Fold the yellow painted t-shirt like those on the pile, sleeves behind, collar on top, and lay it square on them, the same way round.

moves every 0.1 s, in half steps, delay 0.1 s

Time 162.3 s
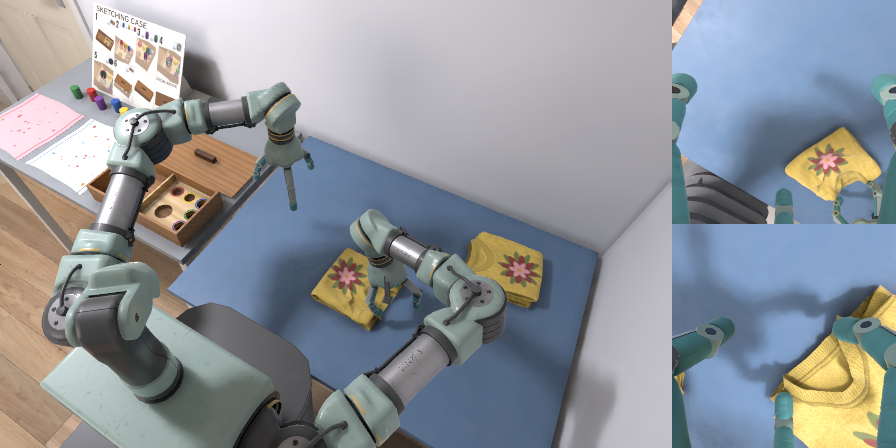C553 R540740375532593481420537546088t500447647i545526647m455526647e560665331 L470703438500600500570500571142t500582646i571459646m429459646e403648416

R510502492
R505500495
hold
hold
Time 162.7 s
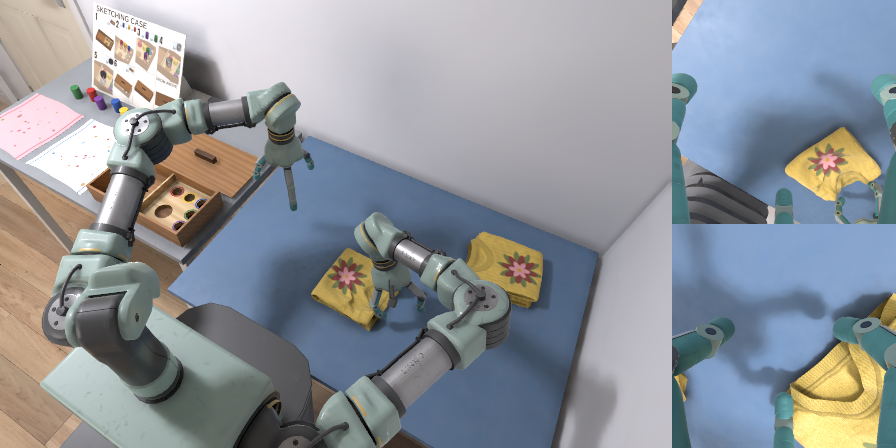C553 R542741374532593481420537546088t500447647i545526647m455526647e562666329 L470703438500600500570500571142t500582646i571459646m429459646e403648416

R498496498i501500500m499501500
R498488498502500502500t500496500i504502500m496502500 L495498493500494500500
R498478500503500505500 L490498486500488500500
R498468500507500507500t500493500i506504500m494503500 L486498479500482500500e489512504
R496464501506500509500t500497500i503502500m497502500 L485496473500480500500e485512503
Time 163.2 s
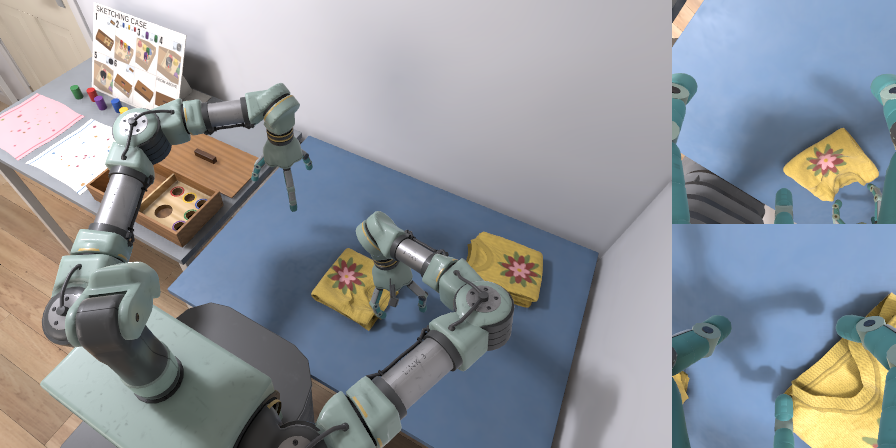C553 R542739374531593482419536547095t500444647i548528647m452528647e562665328 L469703437500600500567500574142t500582646i571459646m429459646e402649416

R491464502508500512500t500494500i506503500m494503500 L481498470500476500500
R489468504508500512500t500497500i503502500m497502500 L480496468500474500500
R484476507506500511500t500493500i506503500m494504500 L476498465500470500500
R477482512506500511500t500498500i502501500m498501500 L476498463500468500500
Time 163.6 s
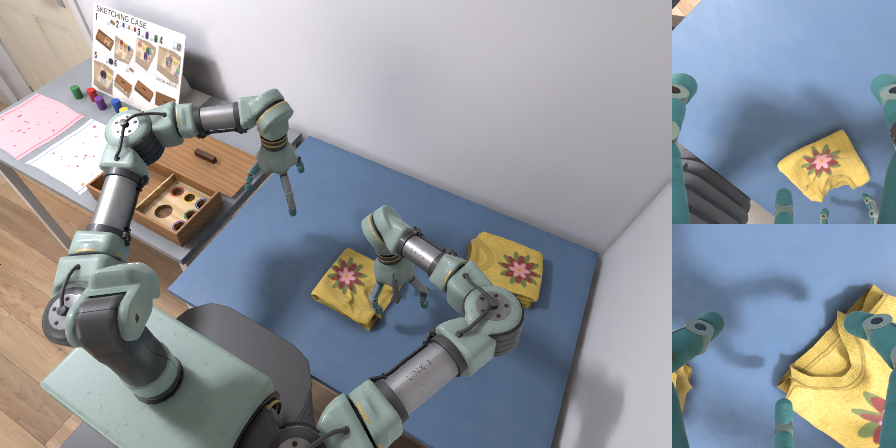C553 R541733375524596487417528548107t500438647i553531647m447531647e564663325 L466703432500600500555500583142t500582646i571459646m429459646e398650417

R466486518506500511500t500493500i506503500m494503500 L475498461500466500500
R459486523506500511500t500498500i502502500m498501500 L473498460500464500500
R452488526506500511500t500493500i506504500m493504500 L471498458500464500500
R448490527506500511500t500498500i502502500m498502500 L471498458500462500500
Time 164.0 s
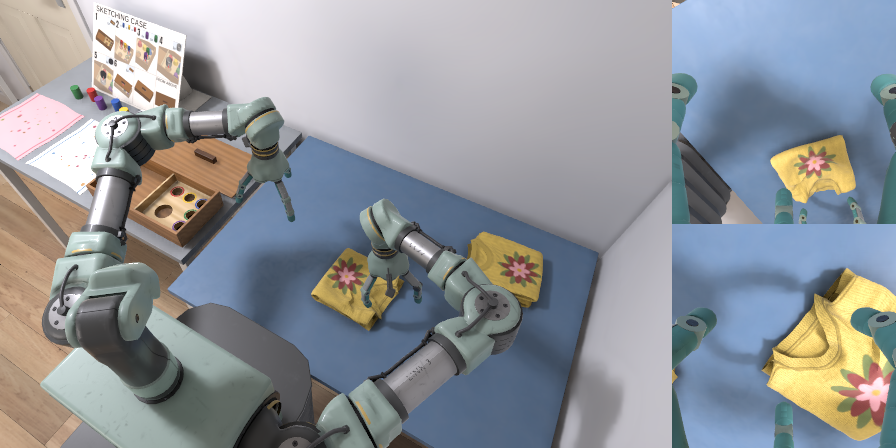C553 R535731379518598490415520549118t500433647i558534647m442533647e564664326 L462703425500600501536499593142t500582646i571459646m429459646e392651417

R448492527506500511500t500493500i507504500m493504499 L472498456500462500500
R450494527508500512500t500497500i503501500m498501499 L474498456500462500500
R455498524506500509500t500492500i507503500m493504500 L474498456500464502500
R455502522506500509500t500498500i502501500m498501500 L473496458500464502500
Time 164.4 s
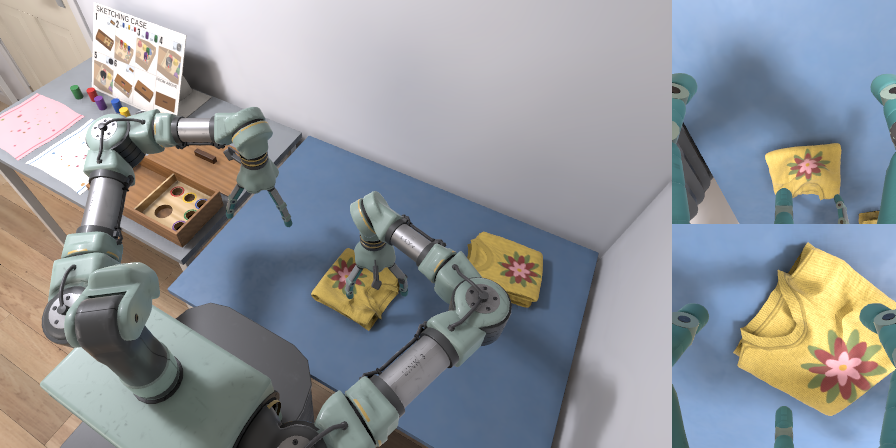C553 R525730384511599494414512550131t500426647i564537647m437536647e561665330 L457703418500600501513499599142t500582646i571459646m429459646e387653417

R457506521504500509500t500494500i506504500m494504500 L475496461500464500500
R459508521504500509500t500498500i502501500m498501500 L475498461498466500500
R464510520505500507500t500495500i503502500m496502500 L477498461498468500500
R466510518505500507500m498501500 L478498463498470500500
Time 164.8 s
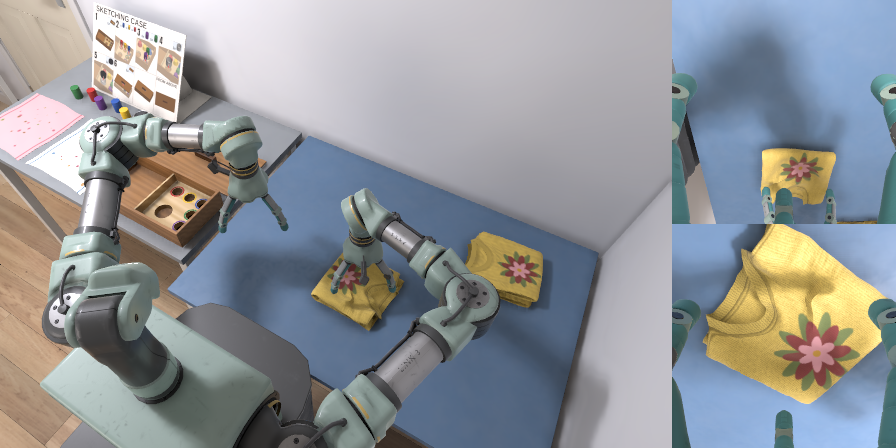C553 R518731388506600497414507550142t500420647i569540647m431540647e558668334 L452703411500600501491499600142t500582646i571459646m429459646e384655417

R469512515505500507500t500498500 L482498468500474500500
R471512513505500507500 L483498470500476500500
R476510510 L484498475500480500500
R480508508503500505500 L488498479500482500500
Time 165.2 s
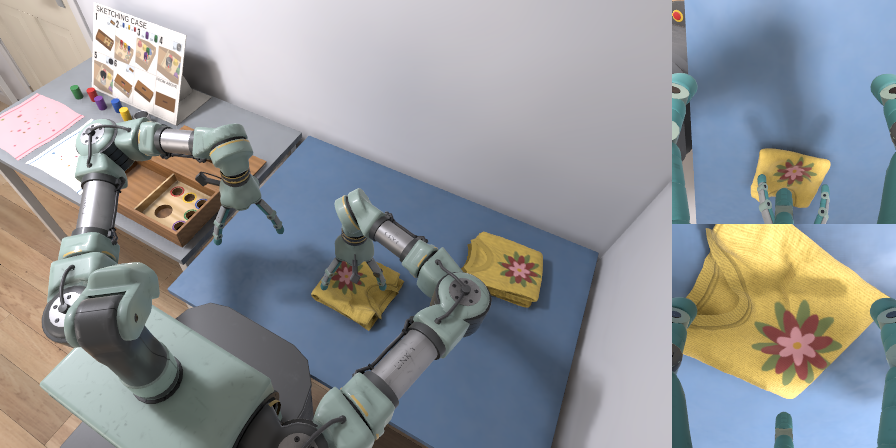C553 R512734391502600499413502550142t500418647i571541647m429541647e555672337 L449703406500600501475500597142t500582646i571459646m429459646e381656417

R489504506 L492496486
hold
hold
L501498496
hold
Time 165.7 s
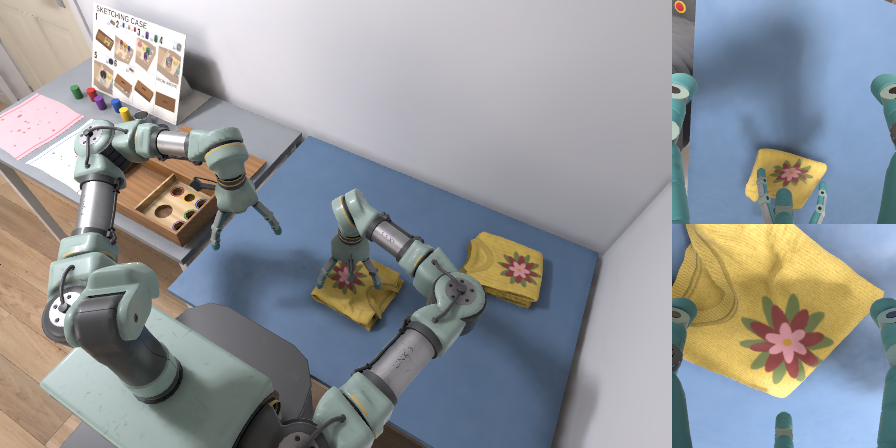C553 R510735393500600500413500550142t500418647i571541647m429541647e554674338 L447703404500600500469500595142t500582646i571459646m429459646e380657417

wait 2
R503498496 L502498498 B500500502
R503498494 L504498499 B500499503
R505498493 L506498499500502500500 B499499504
R507498493500502500500 L509496498 B499499505
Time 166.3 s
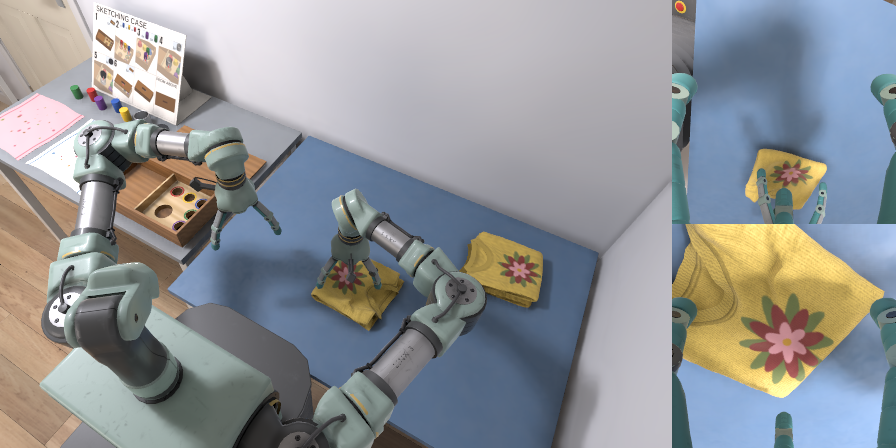C553 R510735393500600500413500550142t500418647i571541647m429541647e554674338 L447703404500600500469500595142t500582646i571459646m429459646e380657417

R510496492500504500500 L511496498500504500500 B499499506
R510496492500504500500 L513496498 B499499507
R512498492500504500500 L514498501500504500500 B499499508
R514498490500504500500 L516498501500504500500 B499498510
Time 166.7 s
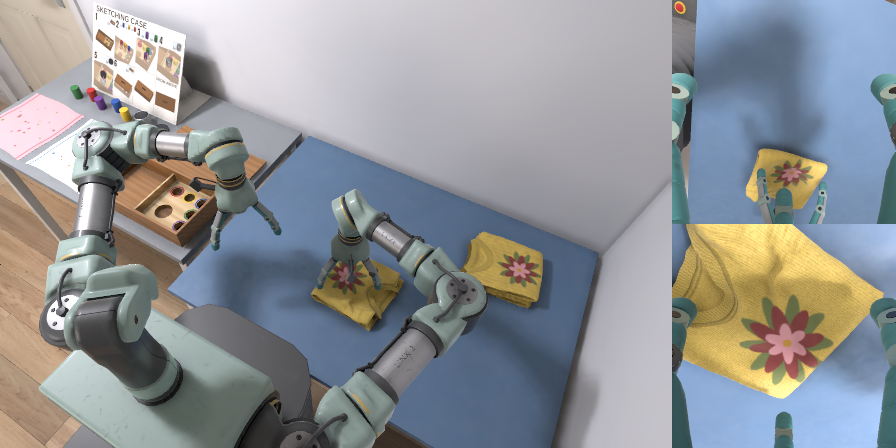C553 R510735393500600500413500550142t500418647i571541647m429541647e555674338 L447703404500600500469500595142t500582646i571459646m429459646e379657415

R516498491500506500500 L518498501500506500500 B499498511
R518498489500506500500 L520496500500506500500 B499498511
R519498487500506500500 L522496500502506500500 B498498512
R519498487500506500500 L522498500500506500500 B498497513
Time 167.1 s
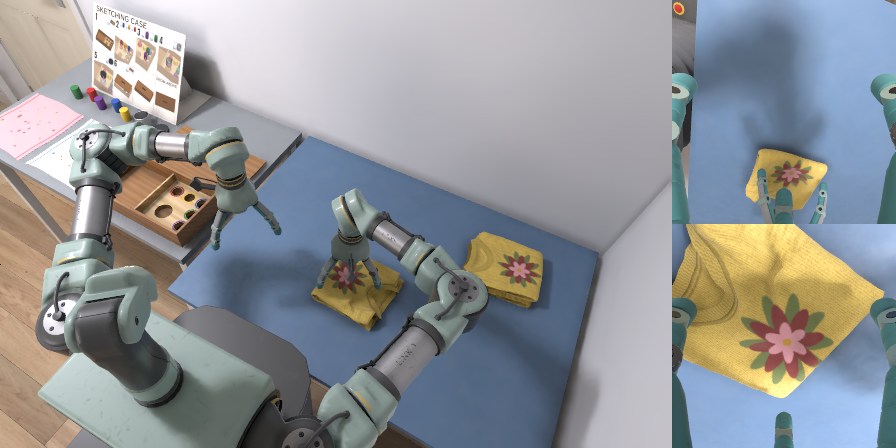C553 R510735393500600500413500550142t500418647i571541647m429541647e556674339 L447703404500600500469500595142t500582646i571459646m429459646e379656413

R521496486500506500500 L524498500500508500500 B498497515
R523496486502508500500 L526498501500508500500 B498497516
R525498486500508500500 L528498503500508500500 B498498516
R525498484500508500500 L528498503502508500500 B498497517
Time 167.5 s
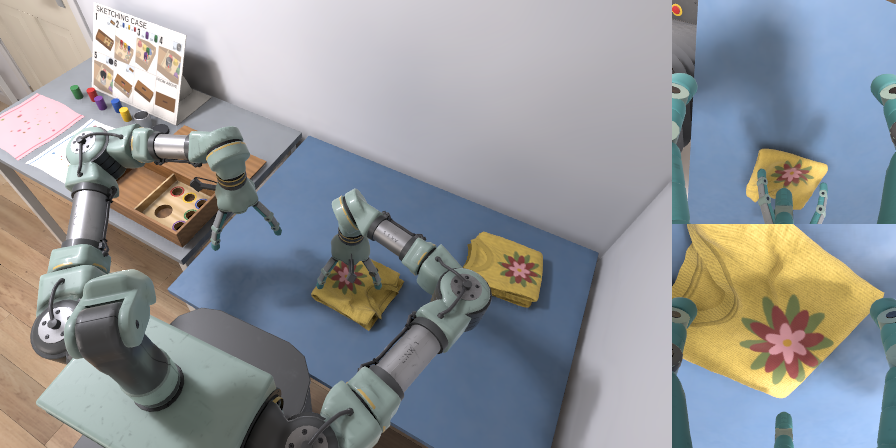C553 R510735393500600500413500549142t500418647i571541647m429541647e557674340 L447703404500600500469500595142t500582646i571459646m429459646e379656410

R525498484500508498500 L528498503500508500500 B498497518
R526498482500510500500 L532496502500508500500 B497497519
R530498481500510500500 L534496502500510500500 B497497519
R530496481500510500500 L534496502500510500500 B497496520
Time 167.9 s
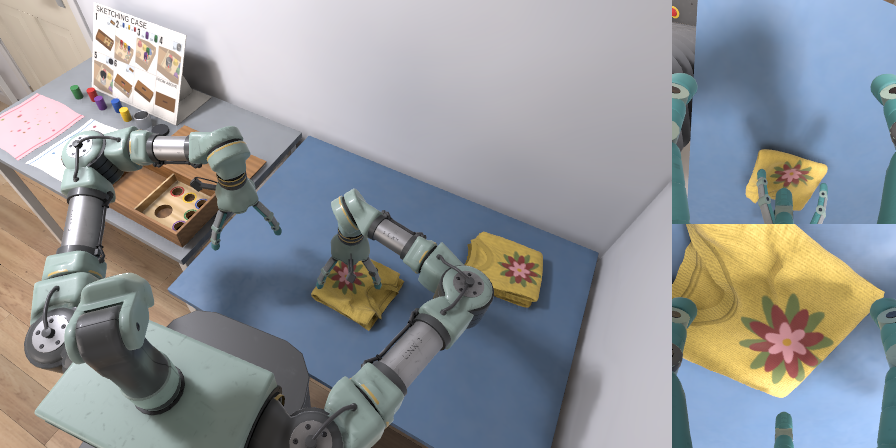C553 R510735393500600500413500550142t500418647i571541647m429541647e558674342 L447703404500600500469500595142t500582646i571459646m429459646e378655406

R532496482500510500500 L534498502502510498500 B497496521
R532498482500510500500 L536498503500510498500 B497496521
R532498482500510500500 L536498505500510500500 B498496522
R532498482500510500500 L538498505500512500500 B498496523
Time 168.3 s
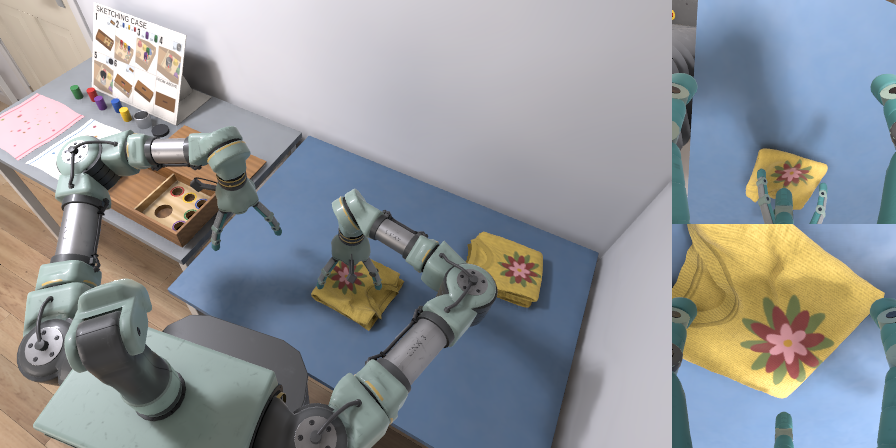C553 R510735392500600500413500550142t500418647i571541647m429541647e560674343 L448703404500600500469500595142t500582646i571459646m429459646e378654401

R534498482500512500500 L540498505500512500500 B497496523
R534498480500512500500 L540498503500512500500 B496496523
R535496476500512498500 L540496501502512500500 B497495524
R535496476500512498500 L540496503502512498500 B497495525
